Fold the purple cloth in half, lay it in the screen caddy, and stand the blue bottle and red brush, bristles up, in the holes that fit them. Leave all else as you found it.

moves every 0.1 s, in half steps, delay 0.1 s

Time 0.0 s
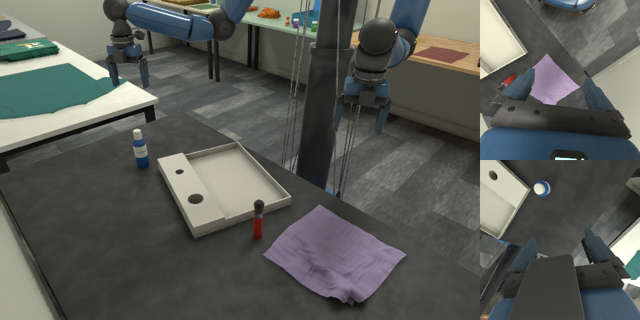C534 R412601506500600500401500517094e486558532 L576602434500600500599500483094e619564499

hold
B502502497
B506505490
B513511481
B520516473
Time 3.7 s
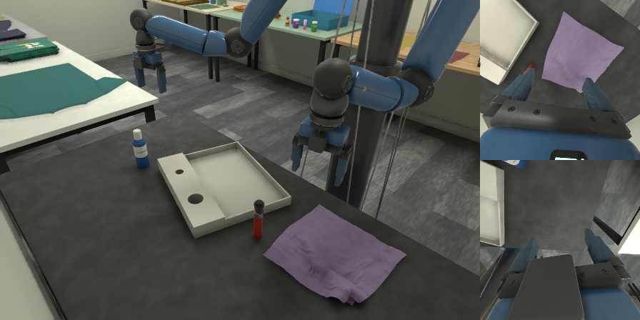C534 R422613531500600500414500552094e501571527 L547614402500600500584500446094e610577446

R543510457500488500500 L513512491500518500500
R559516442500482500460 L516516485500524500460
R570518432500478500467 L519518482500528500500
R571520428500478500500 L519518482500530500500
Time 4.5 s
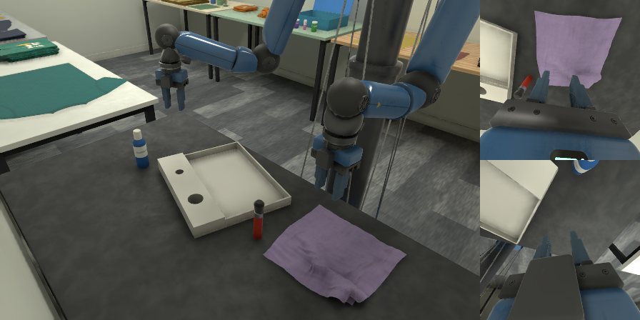C534 R450621502500600500403500524040e526582519 L554622395500600500556500417041e614578445

R571520428500476500500 L519520482500530500500
R571522428498478500500 L519520480500530500500
R571520428498478500500 L519520480498532500500
R573520429500478500500 L519520482498532500500
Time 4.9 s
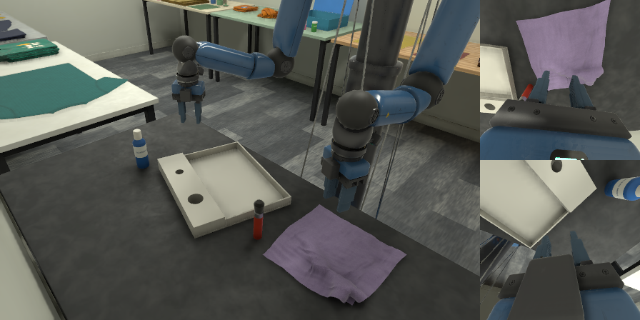C534 R465626486499600500400499507040e537584519 L558627390500600500534500406041e616578444

R573522429500478498500 L521520482500530500500
R571520428499476498500 L521520480500530500500
R571520428498476500500 L519520480500532500500
R571520428498478500500 L519520480500532500500
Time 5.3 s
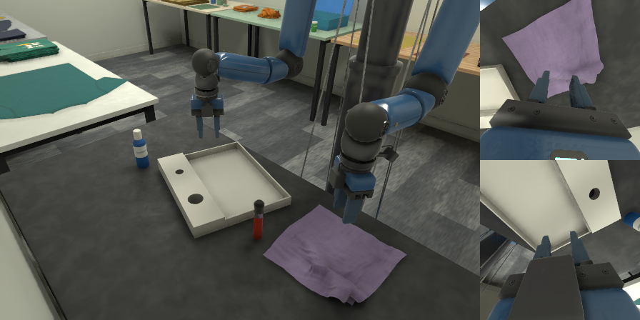C534 R481630470500600501401500489040e543585519 L563631386500600500511500401041e618579443

R571522426498478500500 L519518482500532500500
R571520426498478500500 L519520482500532500500
R571520428500478500500 L519520480500532500500
R571520428500478498500 L519520480500530502500
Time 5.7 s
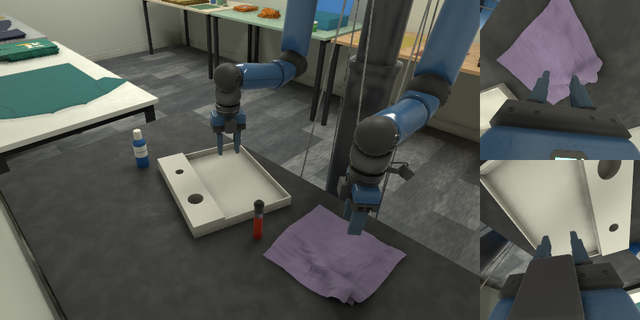C534 R497635455499600501404499472040e545585518 L567636382500600501486501401041e619579442

R571520426499476498500 L519520482500530500500
R571520426498476500500 L519520482498532500500
R571520426498478500500 L519518480498532500500
R571520426498478500500 L521520480500530500500
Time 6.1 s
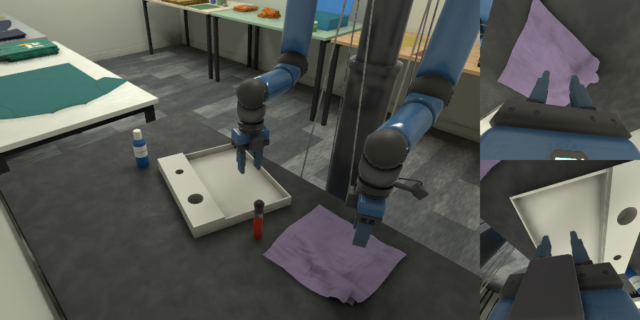C534 R513640439500600500410500456040e544584512 L571640377500600500463500407041e620578440

R570520424498478500500 L519520480500530500500
R571520426500478498500 L519520480500532500500
R571518426500476498500 L519518482500532500500
R571518426498476500500 L519518482500530500500
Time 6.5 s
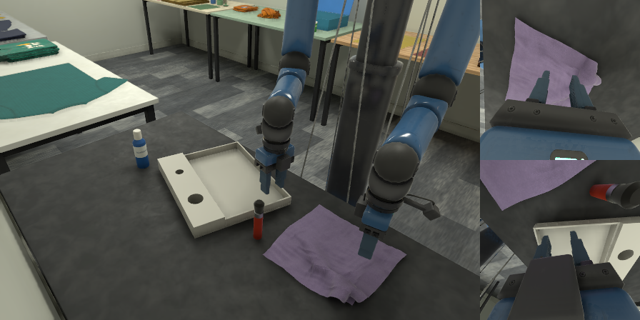C534 R528644422500600501420500441040e545582500 L575645373500600500442500419041e621578438

R568518430498478500500 L516518483500528500500
R562518437498480500500 L516516483498526500500
R547512451500486498500 L513512489498520500500
R530506470500492498500 L508506494500512500500
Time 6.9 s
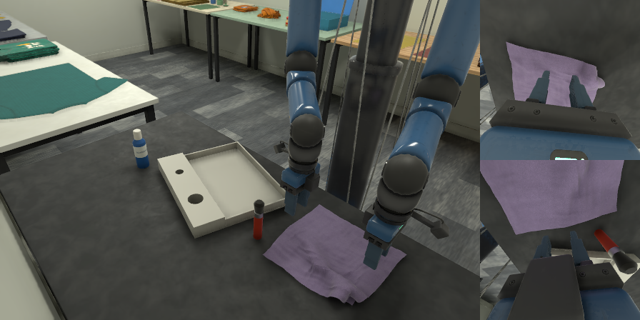C534 R542648409500600501429500429040e547577487 L579649370500600500427500432041e621577436

R514502485498496500500 L503502497500506500500
hold
hold
hold
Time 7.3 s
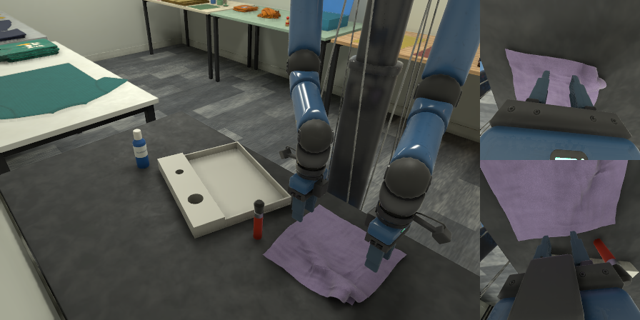C534 R543649407500600500430500428040e548576486 L579649369500600500425500434041e621577436

hold
hold
R496516499 L500516498
R492534500500504500500 L499532496500498502500
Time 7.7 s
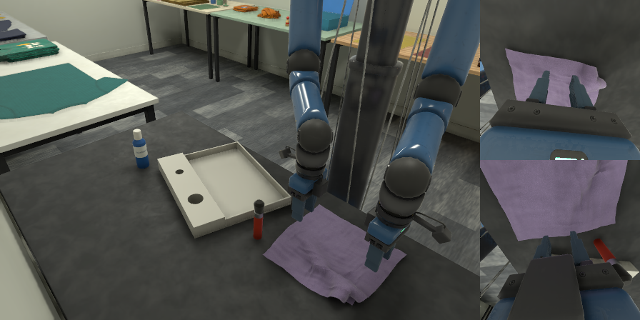C534 R543650407500600500430500428040e548576485 L579650369500600500425500434041e621577435

R490546500500506500500 L499544494500496502500
R488550497500506500500 L499550494500496500500
R492544498 L499544496
R498532500 L499530498
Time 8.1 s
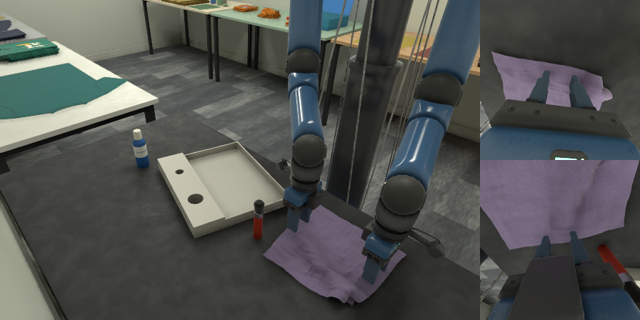C534 R541660407500600500428500431040e547574481 L579660368500600500427500432041e619575432

R500520500 L500520500
R500512502 L502514500
R500506502
L500502502500500500497
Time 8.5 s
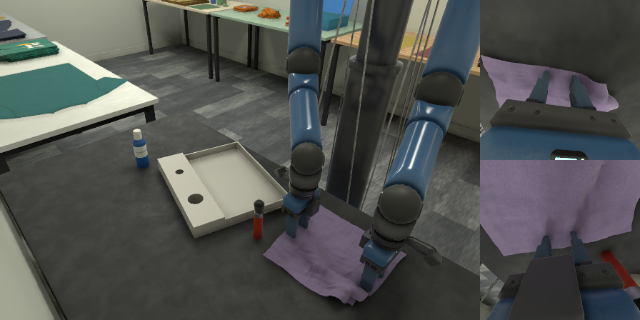C534 R541663406500600500428500431040e546573480 L579663368500600500427500432041e618574430

hold
L500502500
hold
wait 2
R500506500500500500490 L500506500500500500492
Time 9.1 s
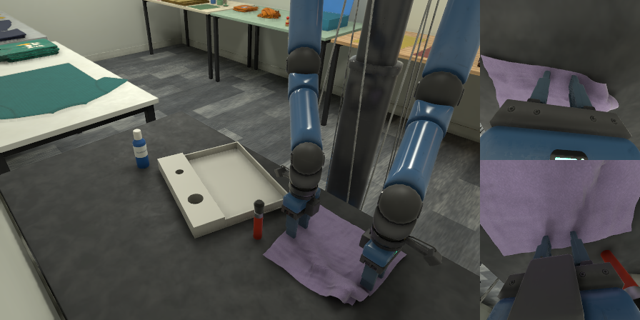C534 R541663406500600500428500431040e546573480 L579663368500600500427500432038e618574430

R500510500500500500490 L500508500500500500490
R500508500500500500490 L501508502502500500490
L500508500502500500490
R500508500500500500490 L498508500500500500490
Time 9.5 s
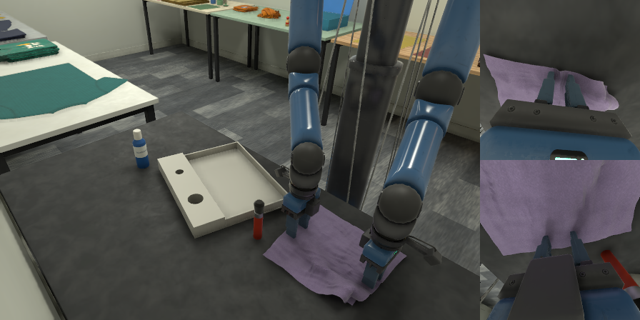C534 R541663407500600500428500431032e546573479 L579664368500600500427500432021e617573429

R498510500500500500490 L500508500500500500490
R498508500500500500490 L500508500502500500493
R500508500500500500490 L500508500502500500494
R500510500500500500490
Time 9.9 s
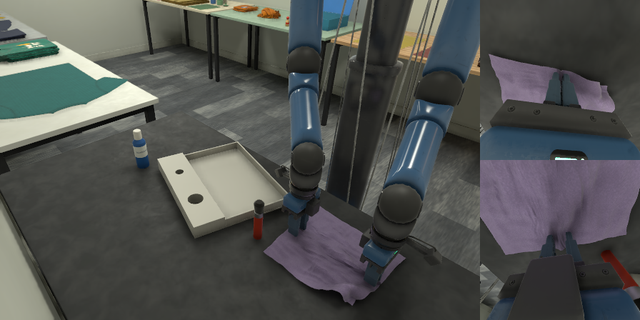C534 R541663407500600500428500431023e546573479 L579664368500600500427500432004e617573430

R500510500500500498490
R500510500500500498490 L500510500
hold
R500510502500500500492
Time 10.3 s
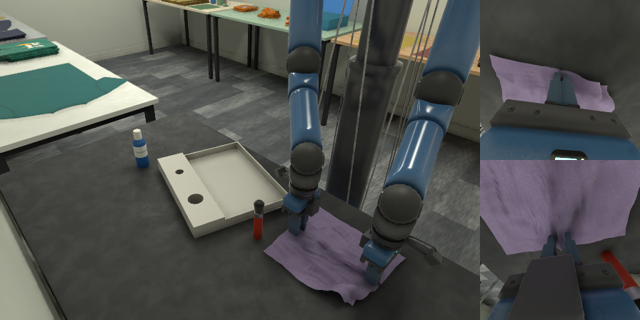C534 R541663406500600500428500431015e546573479 L579664368500600500427500432004e617573430

R500510502500500500492
R500510500502500500492
R498510500502500500495
R498510500
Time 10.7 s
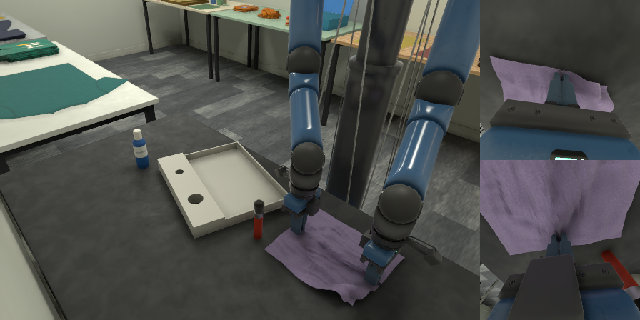C534 R541663407500600500428500431006e546573479 L579664368500600500427500432004e617573430

hold
hold
hold
R498500500 L500500500
R498488500 L500488500
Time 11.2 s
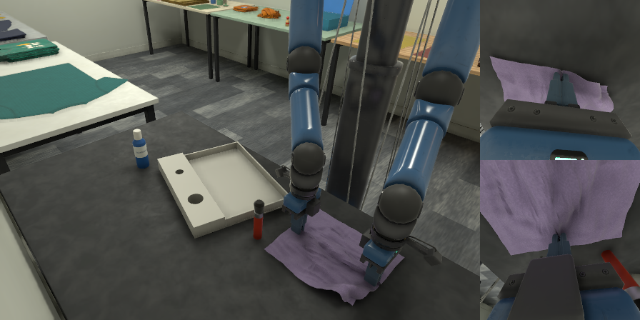C534 R541663407500600500428500431003e547573479 L579663368500600500427500432004e618574430

R499464498 L498464500500500500495
R500440500 L500438502
R501422502 L499420504
R503410503500498500500 L501410504500498500500
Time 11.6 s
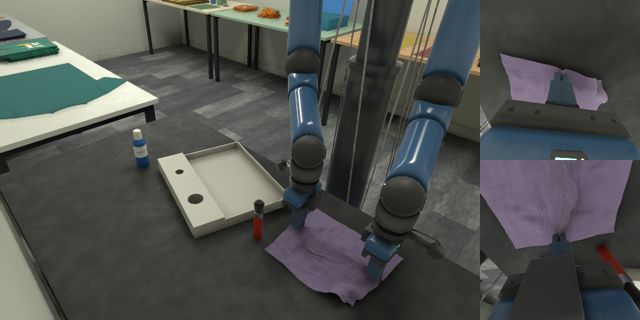C534 R541654406500600500428500431003e547576484 L579654368500600500427500432002e620576434

R502404500 L500406502
R500404498 L498404500
R500408498 L499406498502498500500
R500414498 L500414500
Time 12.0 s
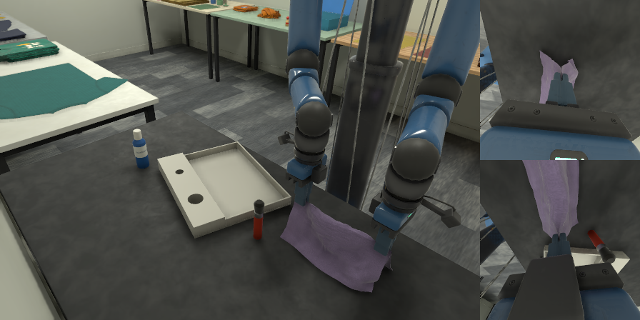C534 R541633406500600500428500430003e547577486 L578633368500600500428499431002e621577436

R500434498500498500500 L500434502
R502456500 L500456502
R502480500 L500478500
R500494500
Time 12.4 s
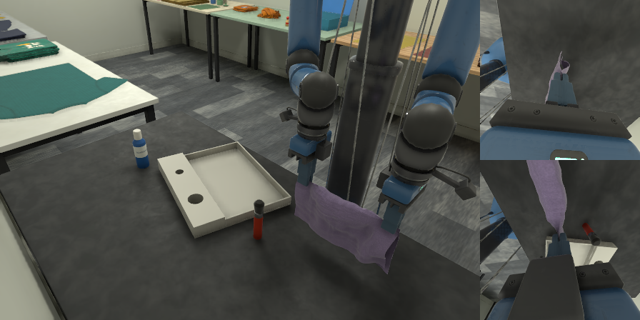C534 R541620406500600500429500430003e547576485 L578620368499600500428500430002e620576435

hold
hold
hold
hold
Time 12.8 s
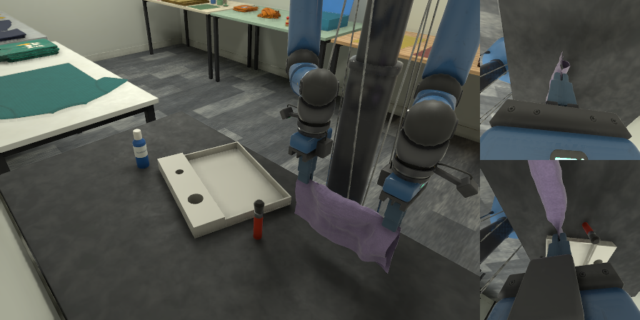C534 R541620406500600500429500430003e547576485 L578620368499600500428500430002e620576434

L500500502
R500500502 L499500504
hold
hold
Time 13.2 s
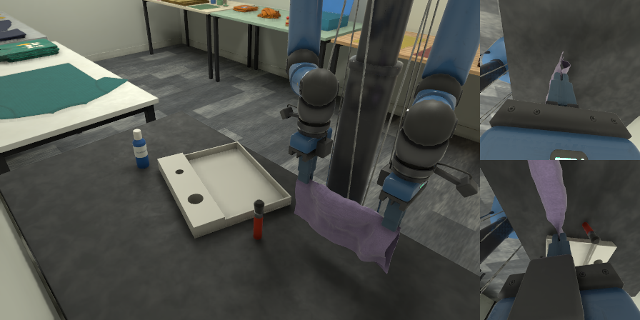C534 R541620406500600500429500430003e547576485 L578620368499600500428500431002e621576435

hold
hold
B498498495
B493494481
B487488463
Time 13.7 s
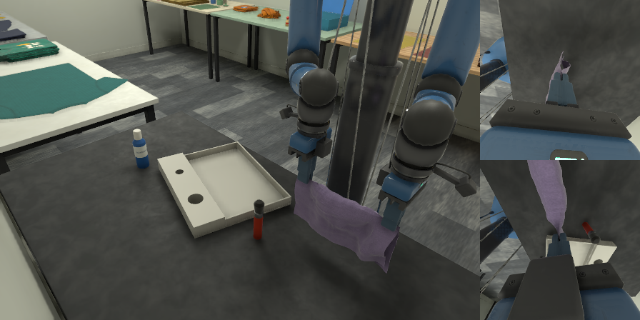C534 R540620407500600500428500431003e546576488 L577621369499600501427500431002e618576436

B482484449
B480482443
B482483447
B486486458
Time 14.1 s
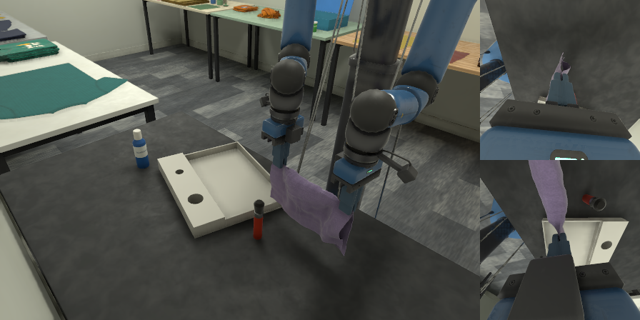C534 R522620430500600500418500443003e541576509 L553620386500600500418500443002e604576446

B492492475
hold
hold
hold
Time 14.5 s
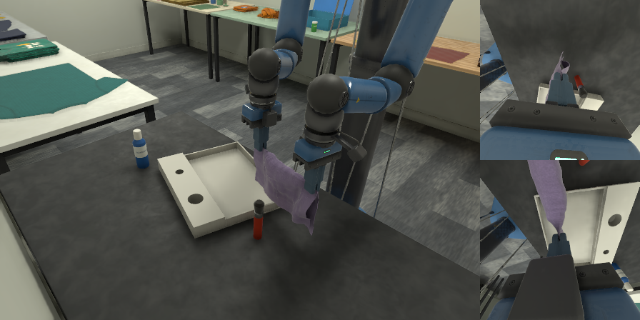C534 R517620440500600500415500448003e540576514 L544620395500600500414500449002e600576449

hold
hold
hold
hold
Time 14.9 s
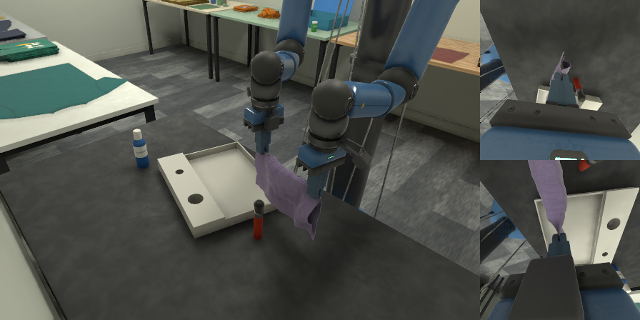C534 R517620439500600500415500448003e540576514 L544620393500600501414500449002e600576449

hold
hold
hold
hold
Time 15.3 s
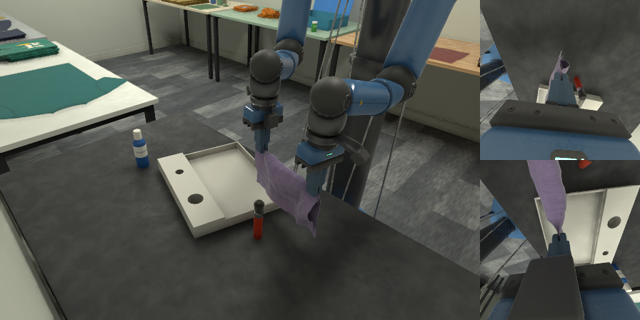C534 R517620439500600500415500448003e540576514 L544620394499600500414500449002e600576449

hold
hold
R492498515 L490498514
R481500528500502502500 L477500527500502502500
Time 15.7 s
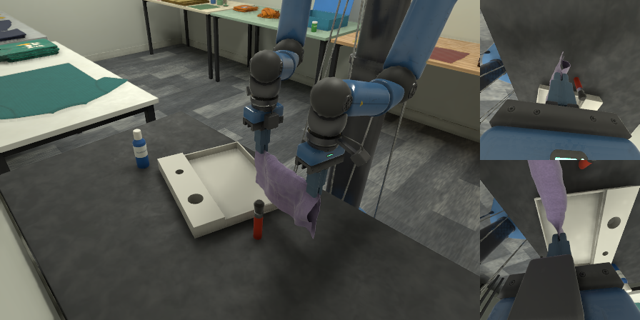C534 R516620440500600500415500448003e540576515 L544620394500600500414500449002e600576449

R465502551500506502500 L458502547498504501500
R452502571498506501500 L441500566497506503500
R443502585497506503500 L432500578499508504500
R440502588499508504500 L430500580499508504500
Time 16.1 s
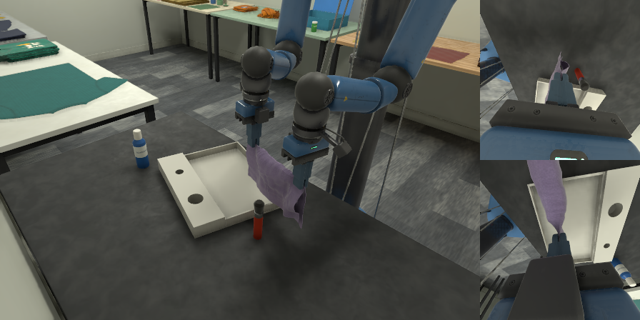C534 R508621452498600499413498451003e540581526 L534621406498600499413498452002e597577454

R437502582499508504500 L427500575499506504500
R432502570499506504500 L423502566499504504500
R420502549 L413504547500504502500
R409504530501502502500 L405504529
